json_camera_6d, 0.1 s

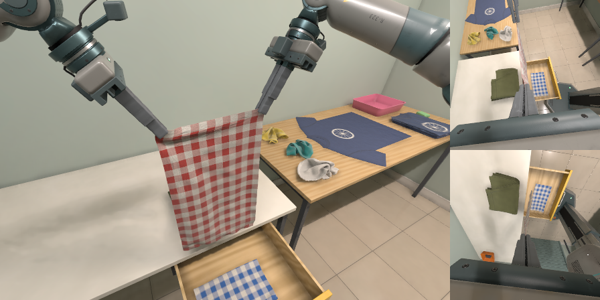R 96 -107 518, -42 84 33, 42 51 -75, 2. L -139 -42 429, 46 59 66, 42 51 -75, 2. Base. Head -9 34. Camera 1549, 0 -83 -56
{"right": {"position": [0.096, -0.107, 0.518], "rotation": [0.801, 0.177, 0.571, 0.422, 0.509, -0.750], "gripper": 0.002}, "left": {"position": [-0.139, -0.042, 0.429], "rotation": [0.782, -0.623, 0.020, 0.425, 0.510, -0.748], "gripper": 0.002}, "base": [0.000, 0.000, 0.000], "head": [-0.158, 0.594]}

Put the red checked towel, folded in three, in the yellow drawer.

{"right": {"position": [0.096, -0.108, 0.520], "rotation": [0.803, 0.172, 0.570, 0.424, 0.507, -0.750], "gripper": 0.000}, "left": {"position": [-0.141, -0.042, 0.431], "rotation": [0.784, -0.621, 0.025, 0.425, 0.507, -0.749], "gripper": 0.000}, "base": [-0.012, -0.009, 0.000], "head": [-0.157, 0.596]}
